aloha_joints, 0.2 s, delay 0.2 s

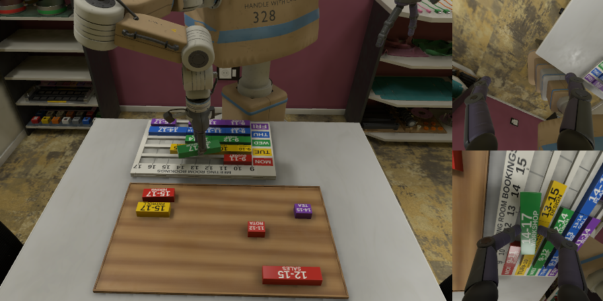R joints 100 68 -117 134 -74 -2 -6, 215 -360 70, -15 6 -99, -93 34 16, 24, tips 0 -18 145, 0 23 146. L joints 139 32 -115 117 -75 36 -99, 338 240 292, 0 0 -100, 0 -100 0, 126, tips 0 75 146, 0 -74 147. Torso joints 465. Base. Camera 877 -724 661, -64 44 -63, 56 83 0
[2.429, 0.567, -1.999, 2.044, -1.305, 0.630, -1.730, 1.00, 0.000, 0.075, 0.146, 0.000, -0.074, 0.147, 1.743, 1.186, -2.048, 2.337, -1.295, -0.043, -0.104, 0.19, 0.000, -0.018, 0.145, 0.000, 0.023, 0.146, 0.465, 0.000, 0.000, 0.000]

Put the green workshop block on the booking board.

[2.428, 0.568, -2.001, 2.041, -1.304, 0.628, -1.734, 1.00, 0.000, 0.075, 0.146, 0.000, -0.074, 0.147, 1.743, 1.182, -2.047, 2.334, -1.295, -0.041, -0.103, 0.07, 0.000, -0.001, 0.139, 0.000, -0.003, 0.135, 0.465, -0.025, 0.000, -0.195]
